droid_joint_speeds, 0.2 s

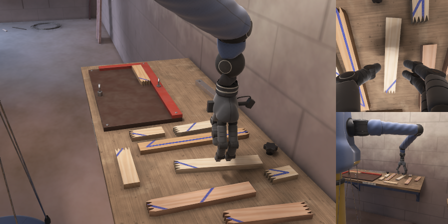R joints 97 59 -123 94 -63 2 -128, 723 -533 893, -1 0 -100, -31 -95 0, 56, tips 0 -40 176, 15 39 178, -15 39 178. Torso joints 825. Base. Camera 203 -1236 1475, 39 79 -48, 90 -43 2

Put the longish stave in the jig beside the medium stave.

[-0.02, 0.00, 0.00, -0.01, 0.02, 0.00, -0.01, 0.63, 0.000, 0.000, 0.000, 0.000, 0.000, 0.000, 0.000, 0.000, 0.000, 0.000, 0.000, 0.000, 0.00]
